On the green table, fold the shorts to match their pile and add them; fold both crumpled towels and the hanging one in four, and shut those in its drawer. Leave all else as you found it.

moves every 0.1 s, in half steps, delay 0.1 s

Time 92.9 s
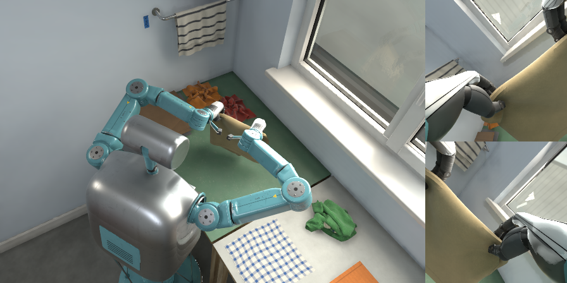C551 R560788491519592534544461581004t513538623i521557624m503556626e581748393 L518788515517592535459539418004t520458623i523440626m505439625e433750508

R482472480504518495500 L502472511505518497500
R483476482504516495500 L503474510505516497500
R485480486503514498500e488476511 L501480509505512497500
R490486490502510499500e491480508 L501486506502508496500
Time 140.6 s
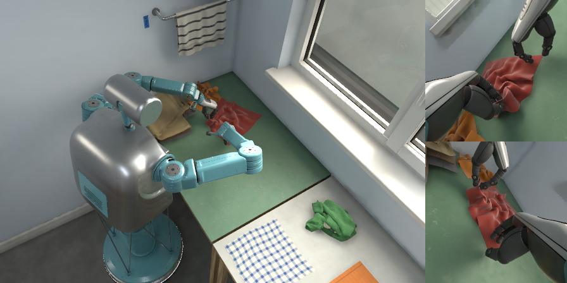C551 R532851531500600500532500595040t515520625i522574626m503575626e548774445 L508845565500600500404500474001t516462623i521447625m504445624e412792567

R504488505500506500500
R504490505500506500500i499505500
R506494508500508500500m500501500
R509496508500510500500
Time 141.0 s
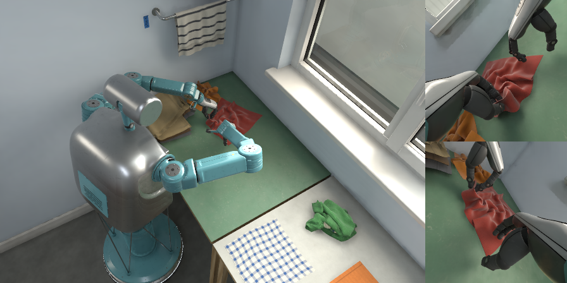C551 R533849532500600500536500593055t515512625i521581626m504582625e548773446 L508845565500600500404500474001t516462623i521447625m504445624e412792567

R512496511500512500500
R513496512500512500500
R515496514500512500500
R515498514500512500500
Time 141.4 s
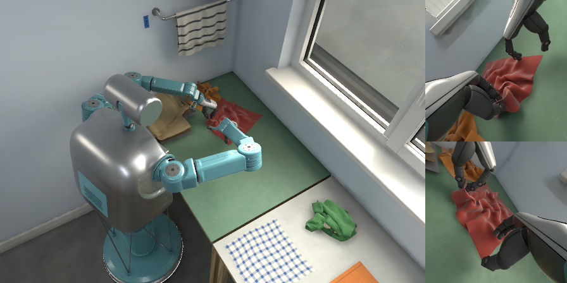C551 R535848534500600500544500590055t515512625i521581626m504581625e547773448 L508845565500600500404500474001t516462623i521447625m504445624e412792567

R513498512502512499500
R509500511502510499500
R506500508500506500500
R505502506500504500500
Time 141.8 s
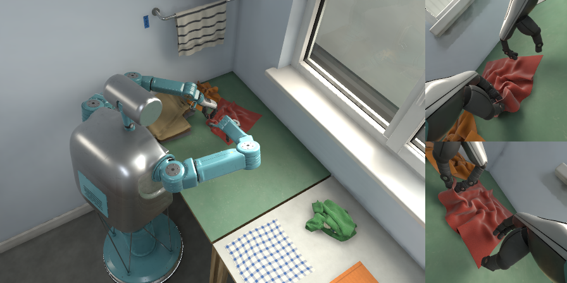C551 R537848537500600500550500586055t515512625i521581626m504581625e547774450 L508845565500600500404500474001t516462623i521447625m504445624e412792567

R504508505500504500500
R503512503
R501512502500502500500
R500510500
